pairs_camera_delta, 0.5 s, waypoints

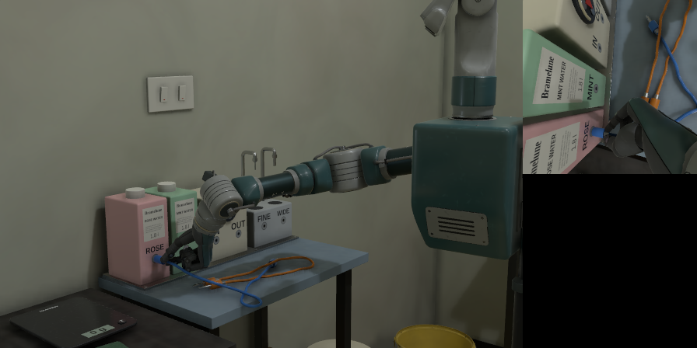R -208 190 1470, -88 44 19, 46 63 63, 0, tips 11 39 124, 16 56 126, 7 45 63, -10 42 56, -22 42 51. Base. Camera 511, -1 -98 -18

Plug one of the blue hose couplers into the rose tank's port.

position x=-9 y=-3 z=+8 rotation rx=+0.5 ry=+0.1 rz=+0.6 grip=+1 thumb thumb_x=+8 thumb_y=+29 thumb_z=-13 index index_x=+6 index_y=-31 index_z=-16 middle middle_x=+0 middle_y=+0 middle_z=+0 ring ring_x=-1 ring_y=+0 ring_z=+0 little little_x=+0 little_y=+0 little_z=+0 | base forward=+0 left=+0 turn_left=+0.0
